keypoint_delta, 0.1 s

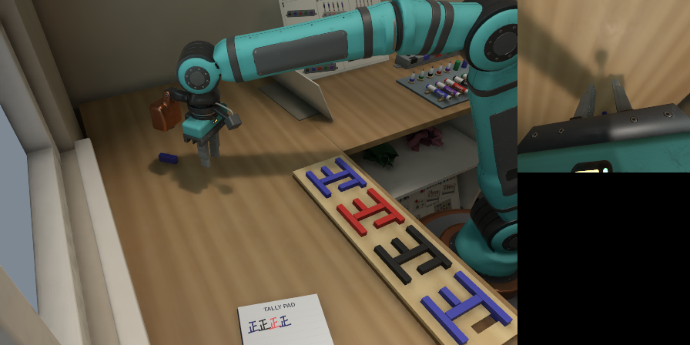R -117 556 694, 0 100 0, -45 0 -89, 30. Base. Camera 644, 0 66 75, 100 1 0

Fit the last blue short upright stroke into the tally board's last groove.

R442505540497500502504500498 B500500500
